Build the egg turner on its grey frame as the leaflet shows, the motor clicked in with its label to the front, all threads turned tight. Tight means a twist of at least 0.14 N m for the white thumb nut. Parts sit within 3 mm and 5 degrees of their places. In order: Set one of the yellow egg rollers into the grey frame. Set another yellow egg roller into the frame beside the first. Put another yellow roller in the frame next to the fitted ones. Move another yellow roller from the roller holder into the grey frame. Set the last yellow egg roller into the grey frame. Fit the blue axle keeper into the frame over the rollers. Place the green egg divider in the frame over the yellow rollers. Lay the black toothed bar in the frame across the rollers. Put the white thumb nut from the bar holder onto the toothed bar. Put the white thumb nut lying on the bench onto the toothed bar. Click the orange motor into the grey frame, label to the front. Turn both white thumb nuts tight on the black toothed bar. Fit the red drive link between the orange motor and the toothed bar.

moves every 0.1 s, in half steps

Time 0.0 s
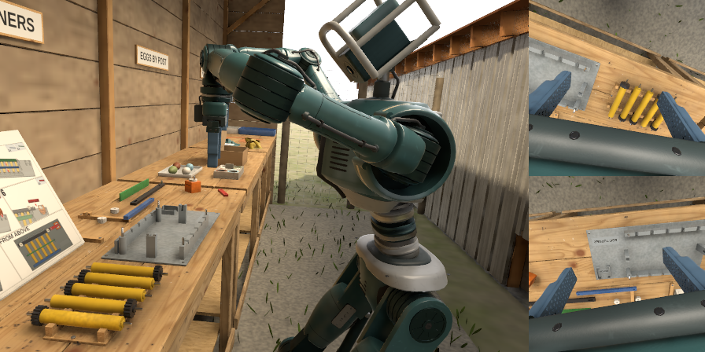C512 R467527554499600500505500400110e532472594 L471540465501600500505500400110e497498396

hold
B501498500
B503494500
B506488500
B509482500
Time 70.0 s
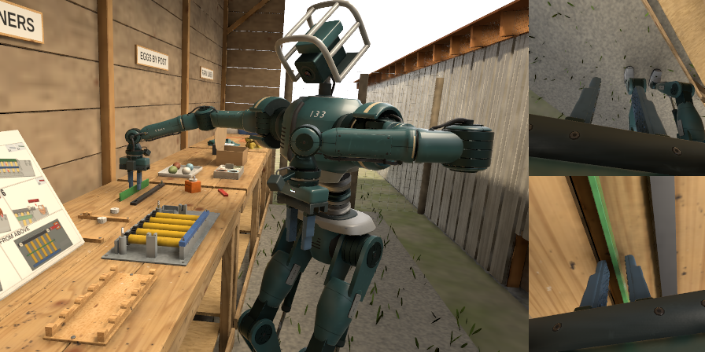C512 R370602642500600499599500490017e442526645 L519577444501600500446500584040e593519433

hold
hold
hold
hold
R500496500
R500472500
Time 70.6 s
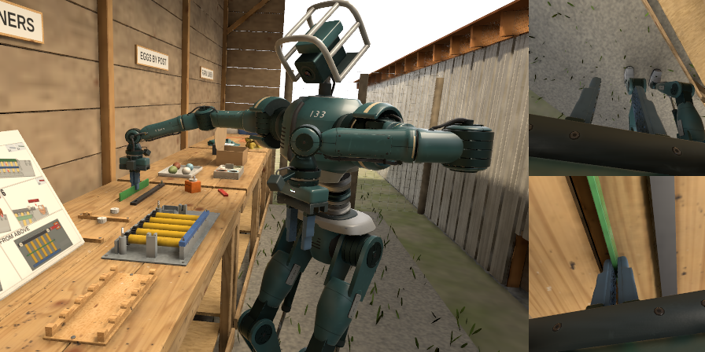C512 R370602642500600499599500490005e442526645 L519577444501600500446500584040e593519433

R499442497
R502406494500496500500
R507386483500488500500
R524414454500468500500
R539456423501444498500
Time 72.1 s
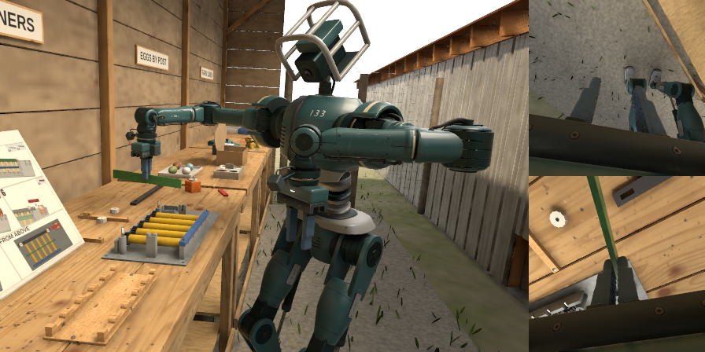C512 R398578585498600501526500596005e443521646 L519577444501600500446500584040e593519433

R549500404498430499500
R549498404500432500500
R550500402500430500500
R548500403498430499500
R548498403498432499500e467488434
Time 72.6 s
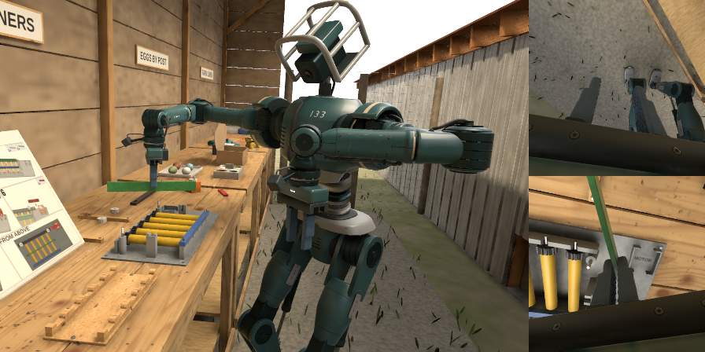C512 R411578560498600499462500593005e434519632 L519577444501600500446500584040e593520433

R549500404497432501500e469482424
R549500404499430502500e471488418
R549498404500430500500e475494416
R548500403498430499500e480494409
R548500403498432499500
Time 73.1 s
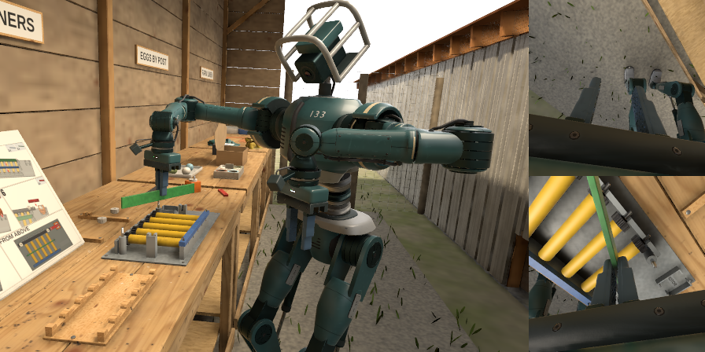C512 R425578534499600498414500551005e427516609 L519577444501600500446500584040e593520433

R549504404497432501500
R545510413497436501500
R528520444498458499500
R512526477
R502518496498498499500
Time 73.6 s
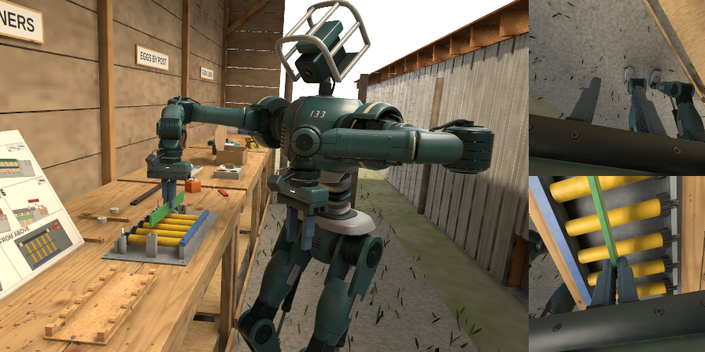C512 R434582516500600497400500509005e426518592 L519577444501600500446500584040e593520433

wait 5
R499500502
hold
hold
hold
R499506502
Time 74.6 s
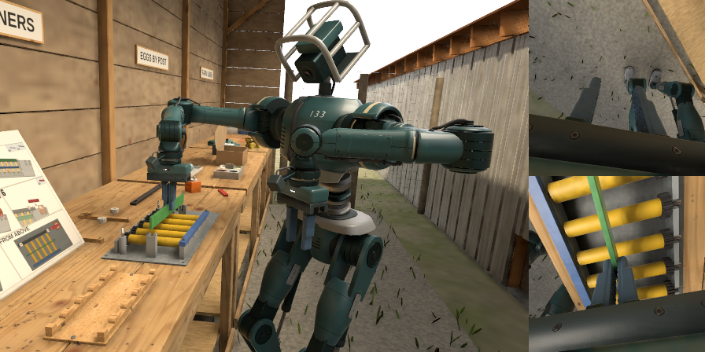C512 R434583516500600496400500510005e425518592 L519577444501600500446500584040e593520433

R500512504
R500516504
R500516504
R500518504
R500518504502500501500
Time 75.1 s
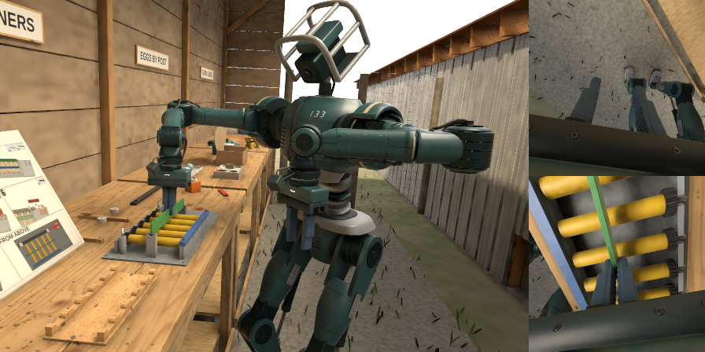C512 R434587517500600496400500510005e425520593 L519577444501600500446500584040e593520433

R501514503
R500512500504500500500
R500510500504500500500
R501510498
hold
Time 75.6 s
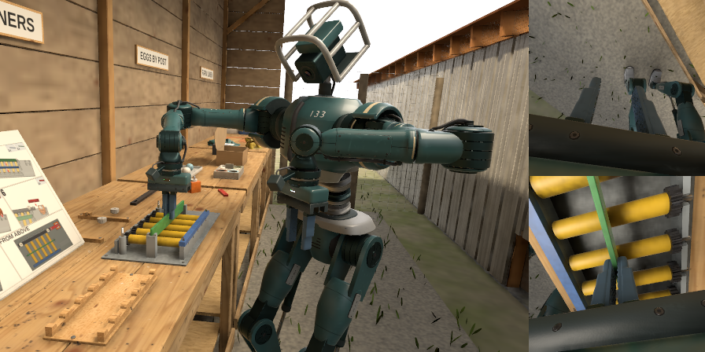C512 R434590517500600499400500510005e425521591 L519577444501600500446500584040e593520433

R500504500500500500500
hold
hold
R500504500500500500535
hold
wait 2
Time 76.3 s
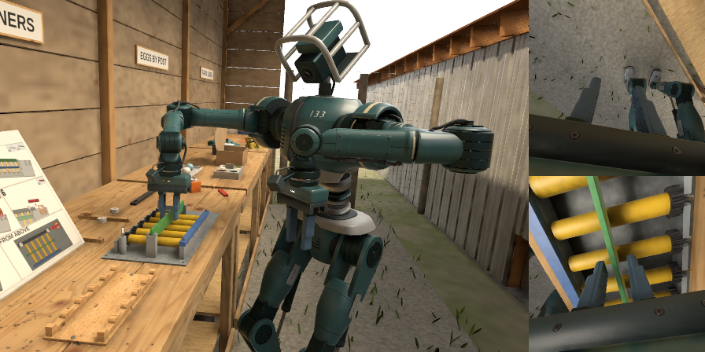C512 R434590517500600499400500510031e425522591 L519577444501600500446500584040e593520433

hold
hold
hold
hold
R499484502
R497458507
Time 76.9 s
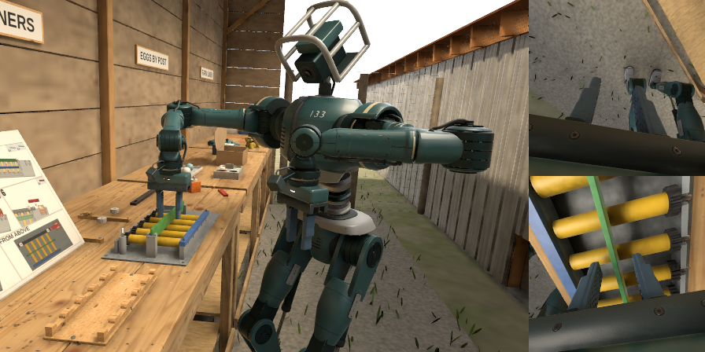C512 R434588517500600499400500510040e425521591 L519577444501600500446500584040e593520433

R486448538
R469460584e503476590
R456478620
R455492633
R454500635
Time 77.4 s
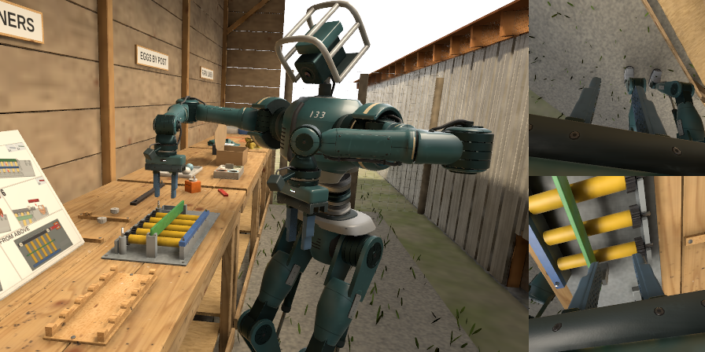C512 R424580544499600499400500509040e428518615 L519577444501600500446500584040e593520433

R452500634
R452500634
R452500634
R453502632
R453500632
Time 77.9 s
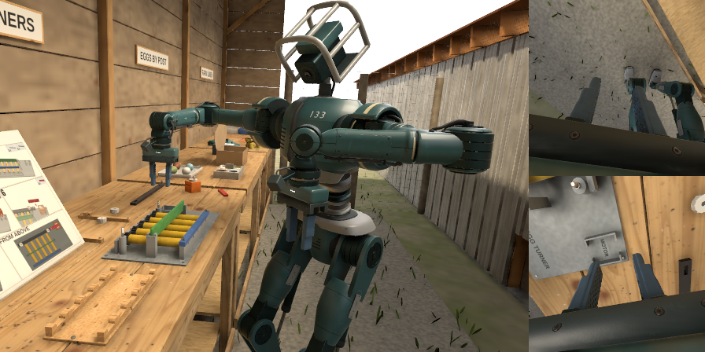C512 R411581579499600499400500509040e442522645 L519577444501600500446500584040e593520433

R453500632
R450500633
R451502636501498498500
R452502634
R450500633e539510525
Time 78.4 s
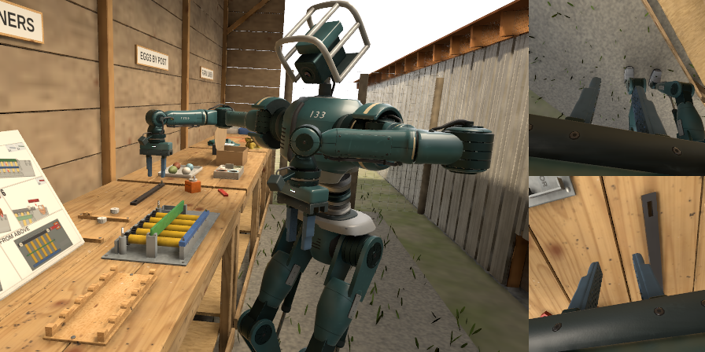C512 R399581615500600499400501509040e458525660 L519577444501600500446500584040e593520433

R451500631e530512517
R453500632e516510509
R451502631
R460508609
R475520565
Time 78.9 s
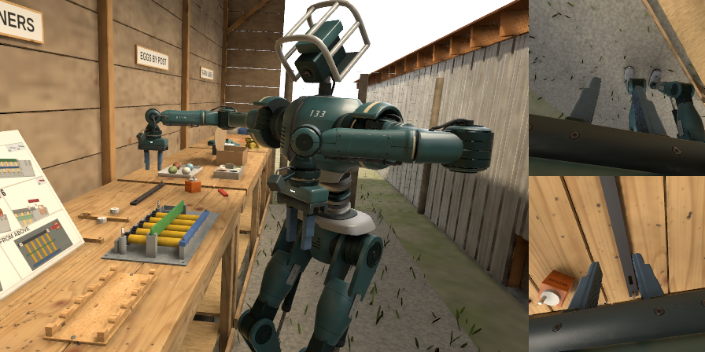C512 R387582647501600498400501509040e461526662 L519577444501600500446500584040e593520433

R486520529
R494512508
R497502501
hold
hold
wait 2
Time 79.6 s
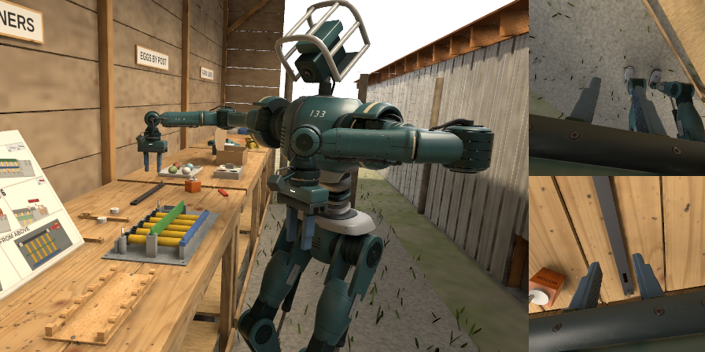C512 R386584649500600499400500509040e460526661 L519577444501600500446500584040e593520433

R502500496
hold
hold
hold
R498520484
R497542466502500501500
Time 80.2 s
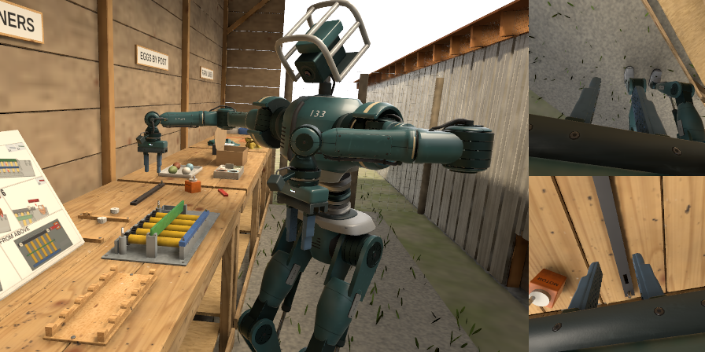C512 R386586648500600499400500509040e460526661 L519577444501600500446500584040e593520433

R495558455
R497564455
R498564469
R500556485499500502500
R500544496
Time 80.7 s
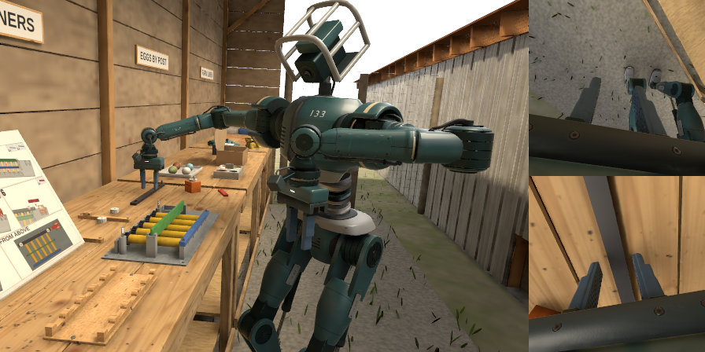C512 R385601639499600500400499509040e455525658 L519577444501600500446500584040e593520433

R501530498
R498516499
hold
hold
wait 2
R500500500500500500460
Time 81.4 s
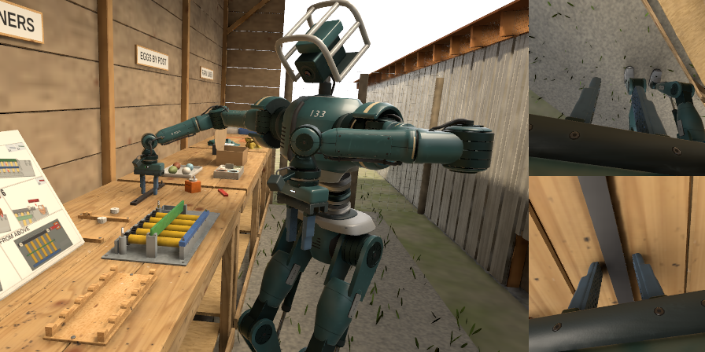C512 R385606638499600500400499509040e454525657 L519577444501600500446500584040e593520433

hold
hold
hold
hold
hold
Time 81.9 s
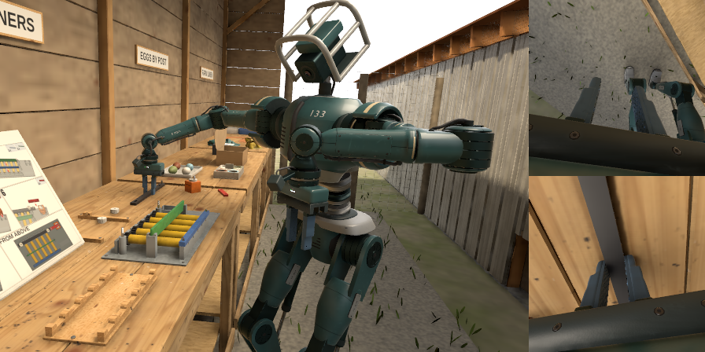C512 R385606639499600500400499509021e454525657 L519577444501600500446500584040e593520433

R500484500
R500456500
R501420498
R502388490e519504512
R508396460e510506507
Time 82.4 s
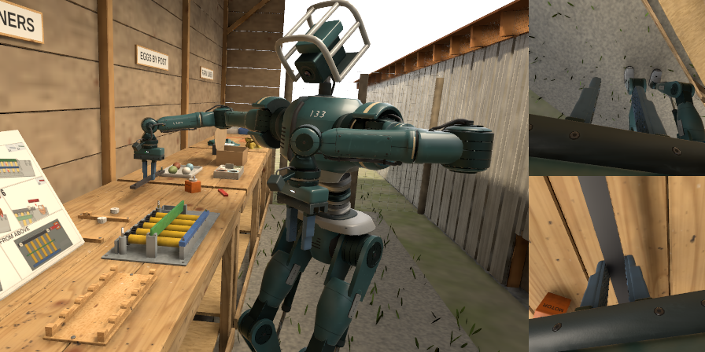C512 R386587637499600500400499509021e457525659 L519577444501600500446500584040e593520433

R521436415501500503500
R529472380
R533492366499500502500
R533500364499500502500
R535502365498500504500
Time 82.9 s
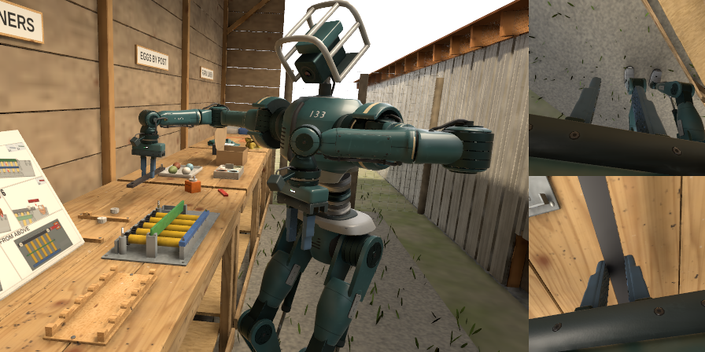C512 R393581608496600501400496509021e453524656 L519577444501600500446500584040e593520433

R536500363498500504500
R533500364
R533500366501500503500e443482430
R533500366500500504500e441480419
R533498366e444480411
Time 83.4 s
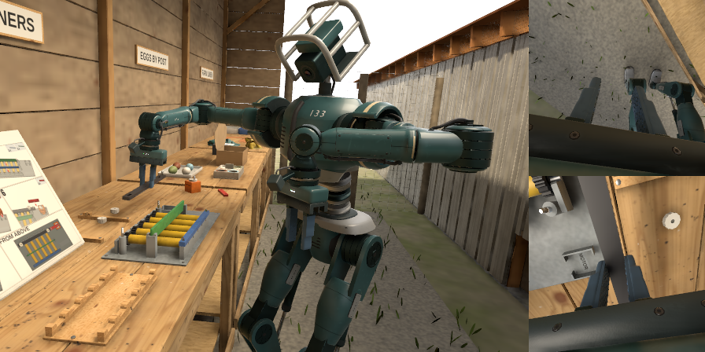C512 R403581569493600501401493509021e438520639 L519577444501600500446500584040e593519433

R533498364498500504500e447486399
R533498366e454486394
R533500366498500504500e461490386
R534502369e471490379
R533502371500500504500
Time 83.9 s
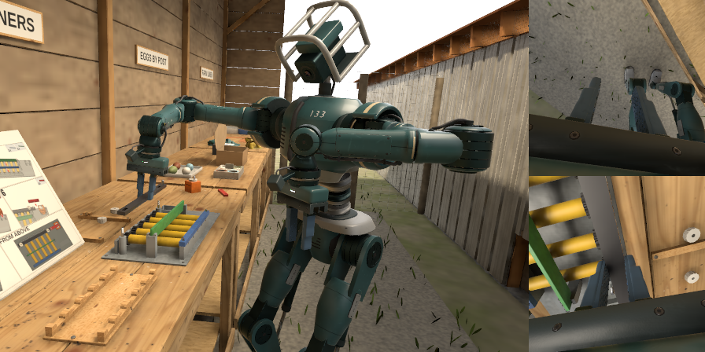C512 R412582533490600501401490509021e427517610 L519577444501600500446500584040e593520433

R525508400
R513518443
R504520480
hold
R500502500
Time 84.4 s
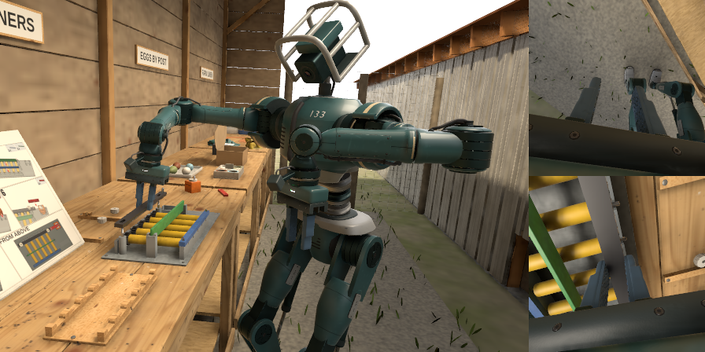C512 R415585522489599501401489509021e425518595 L519577444501600500446500584040e593520433

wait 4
R501500503
hold
R499500502
hold
hold
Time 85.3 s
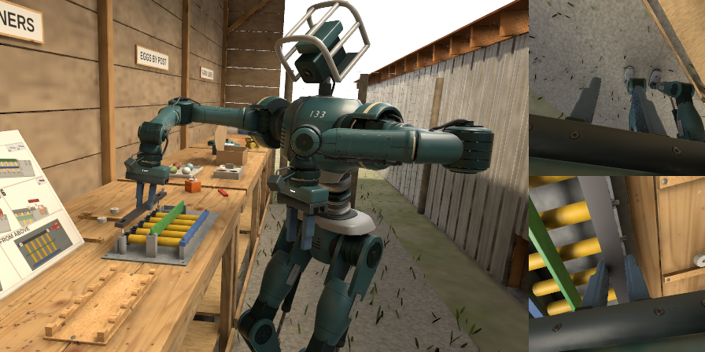C512 R415585522489599501401489509021e425518596 L519577444501600500446500584040e593520433

R500508500
R500514500499502502500
R501518498
R501516498
R500514500
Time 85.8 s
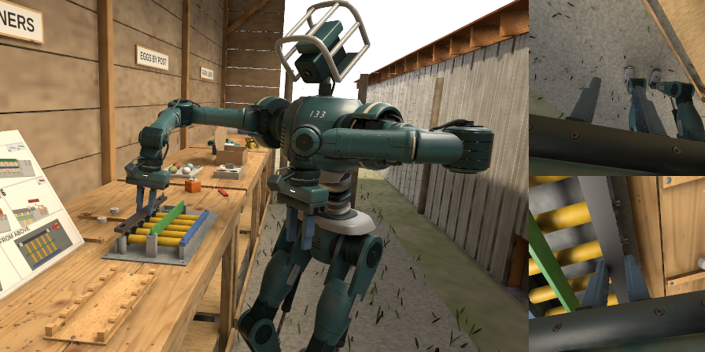C512 R415589522488599501401488510021e425520595 L519577444501600500446500584040e593520433

R502514501
R502514501501500498500
R503514499500500496500
R500514500499500487500
R500512500498500480500
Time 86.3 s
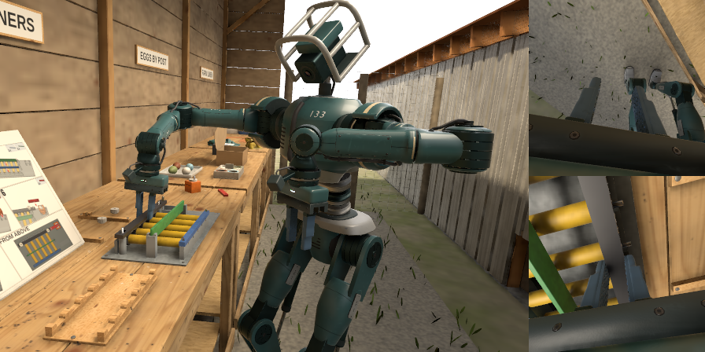C512 R415592522495600501401495510021e425522595 L519577444501600500446500584040e593520433

R500508500498500484500
hold
hold
R498502499500500500519
hold
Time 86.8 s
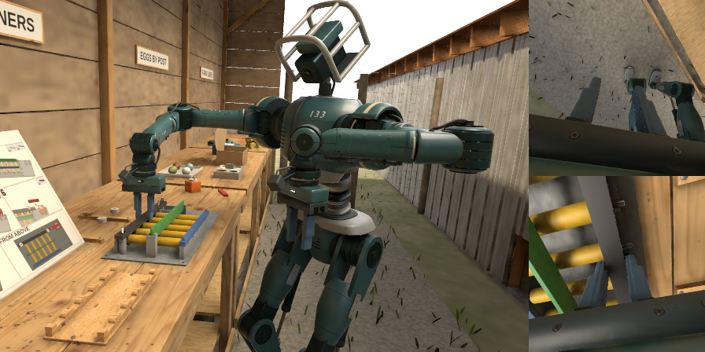C512 R415593522500600500400500510028e425523595 L519577444501600500446500584040e593520433

R500502500
hold
R500494500
R497470501
R491446505
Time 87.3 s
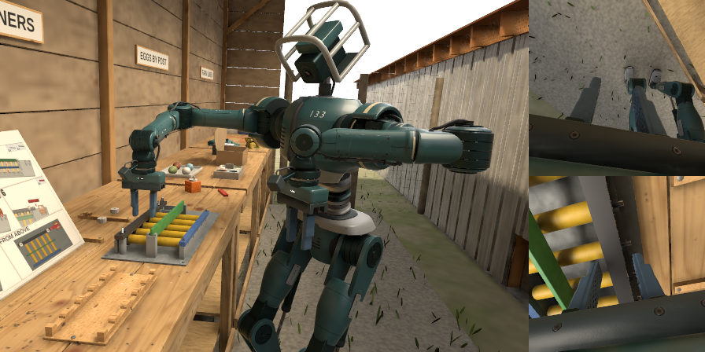C512 R414589522500600500400500510040e425522595 L519577444501600500446500584040e593520433

R457442525
R419452548
R393474563
R384490568
R381500571500500500500e501504513
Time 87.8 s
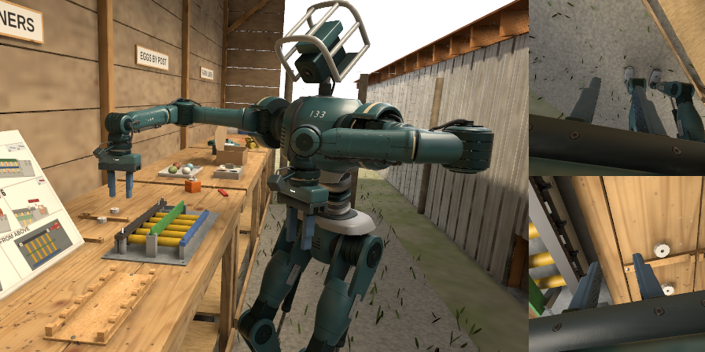C512 R390581536500600500400500510040e426520602 L519577444501600500446500584040e593520433

R387508567e499504497
R415538551
R448568530
R475570513
R493552501
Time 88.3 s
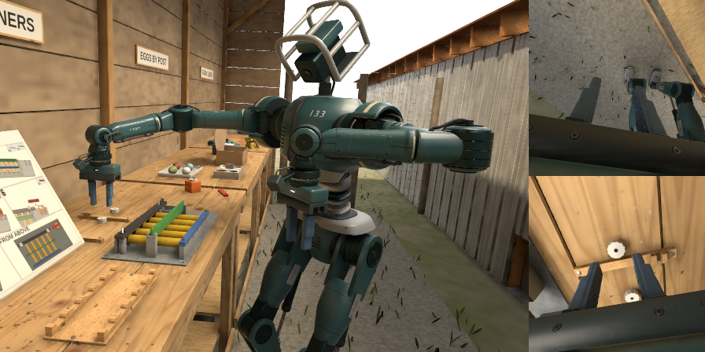C512 R374593546501600499400501510040e425525600 L519577444501600500446500584040e593520433

R500528500
hold
hold
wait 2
R501512498498502499500
R501526498498506499500
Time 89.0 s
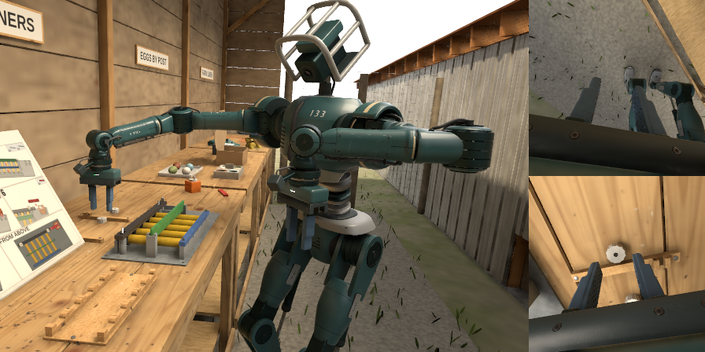C512 R374596546500600499401500510040e425527599 L519577444501600500446500584040e593519433

R501536498500508500500
R501540498500510500500
R501534498500508500500
R502524501500506500500
R500512500
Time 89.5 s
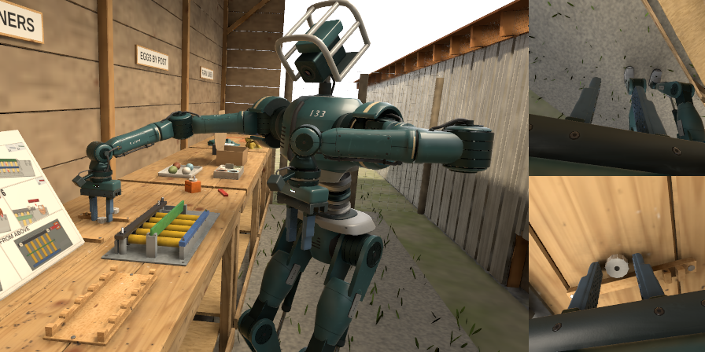C512 R374604546500600499402501517040e426531598 L519577444501600500446500584040e593519433

hold
hold
hold
R500500500500500500460
hold
hold
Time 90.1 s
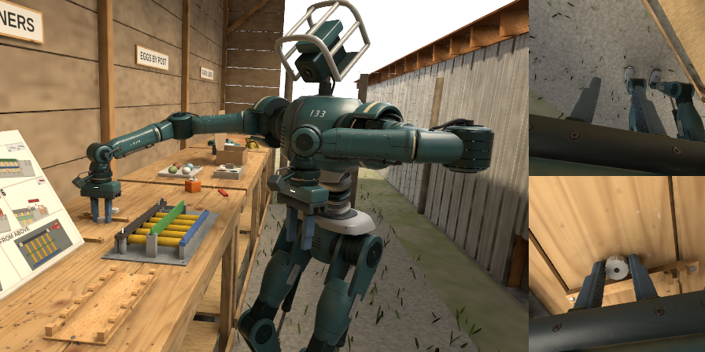C512 R374605546500600499402500518027e426531597 L519577444501600500446500584040e593519433

hold
hold
hold
R500484500
R500458500
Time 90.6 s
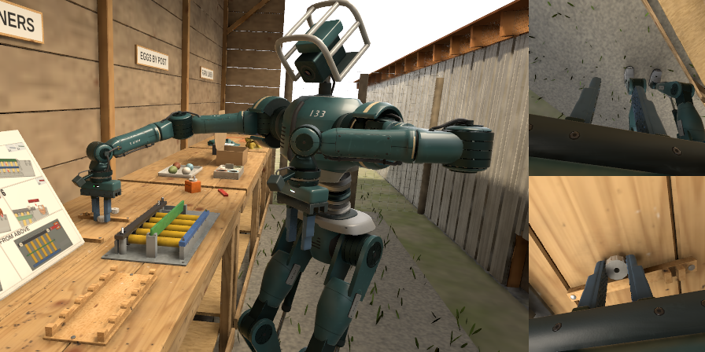C512 R374603546500600499402500518025e426531598 L519577444501600500446500584040e593520433

R500424500
R502394494
R517396470500494500500
R541432435500488500500
R560468404501482498500e501480451
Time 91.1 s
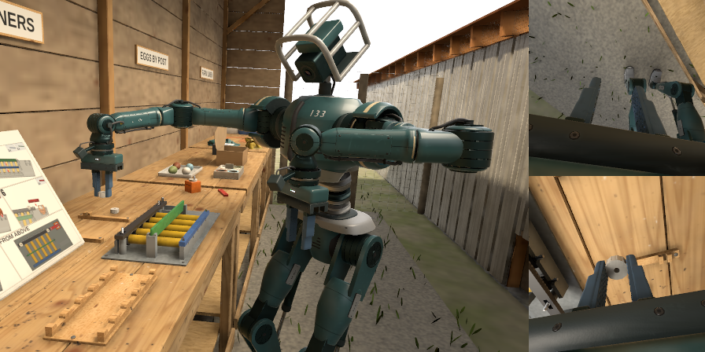C512 R378582539500600498401500514025e425521598 L519577444501600500446500584040e593519433

R567490392501480498500e503488436
R569498388500480500500e507494431
R571502389500480500500
R570502391500480500500
R569500388498480499500
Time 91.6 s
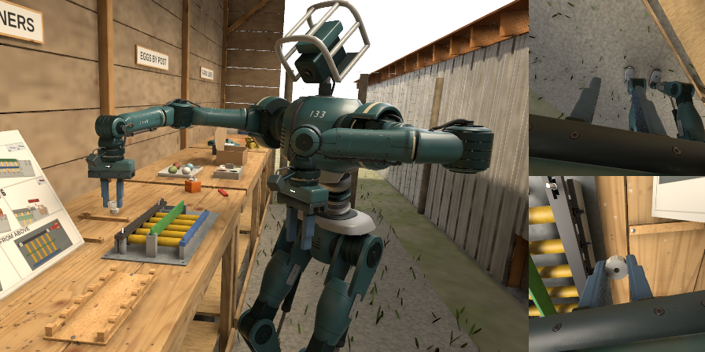C512 R399581507501600499400501493025e427520578 L519577444501600500446500584040e593520433

R567500392498482499500
R566502395500482500500
R550510417500486500500
R528520453500492500500
R510520482
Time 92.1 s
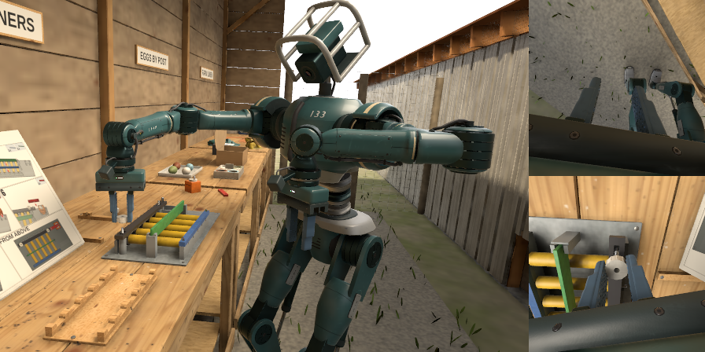C512 R412584486501600500402501481025e436522557 L519577444501600500446500584040e593520433

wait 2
R499500502
hold
R500504500
R501508498499500502500
R501514498
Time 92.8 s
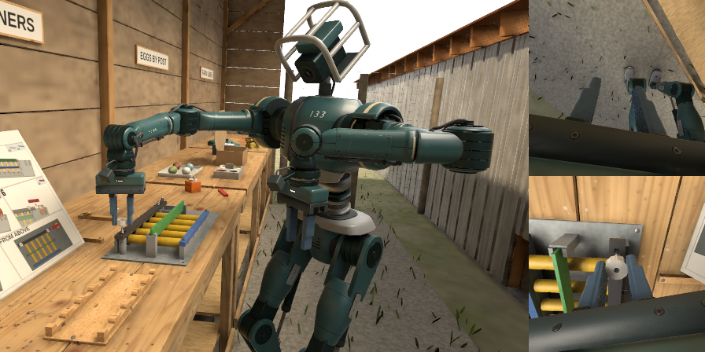C512 R412585486501600499402501481025e436523557 L519577444501600500446500584040e593520433

R500514500
R500516500
R500516500
R500512500
hold
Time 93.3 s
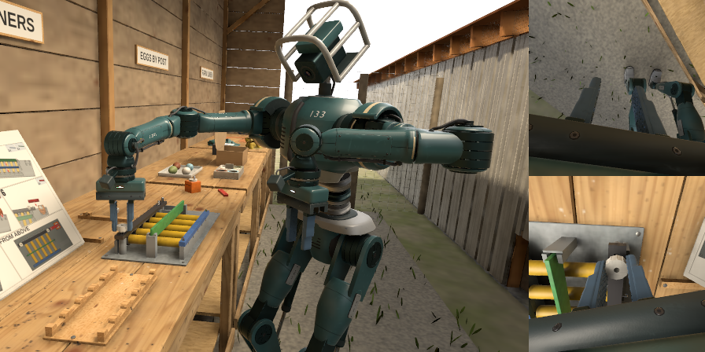C512 R412589486500600499402500481025e436525557 L519577444501600500446500584040e593520433

hold
R499502502500500500517
hold
hold
hold
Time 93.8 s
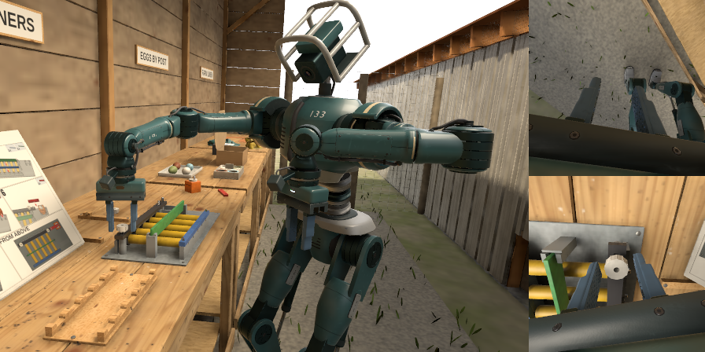C512 R411589486500600499402500481042e436525557 L519577444501600500446500584040e593520433

hold
hold
R498486504
R495460511500502500500
R483452541500512500500
R465468583500524500500
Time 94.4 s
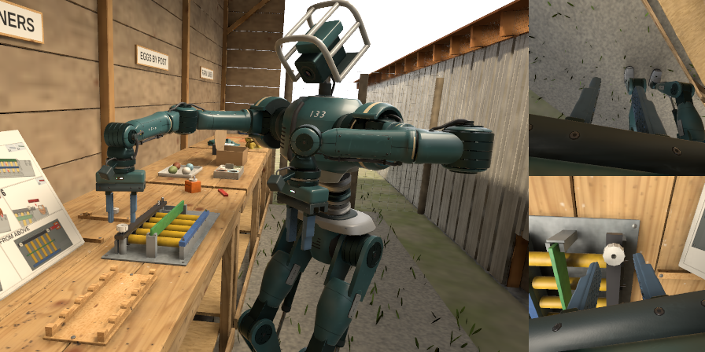C512 R410583490500600499401500485042e434522561 L519577444501600500446500584040e593520433

R449486615500530500500
R447496625501532498500
R447498625501534498500
R447500625501536498500e487488607
R446500627502534501500e494494602
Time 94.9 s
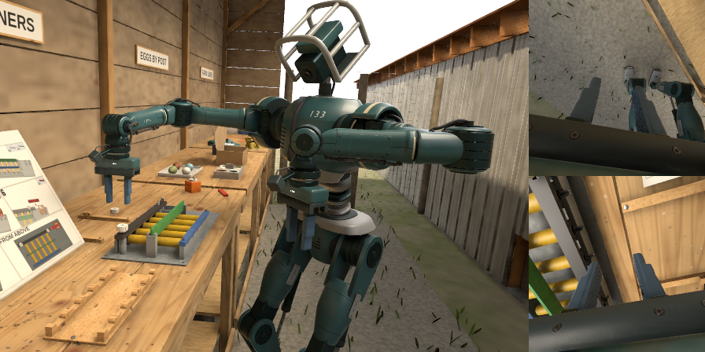C512 R396581522500600499401501515042e426519591 L519577444501600501446500584040e593520433

R447500625502534501500e501500596
R447502625500534500500e506502589
R447502625501534498500e513500583
R448500623501534498500
R448500623500534500500
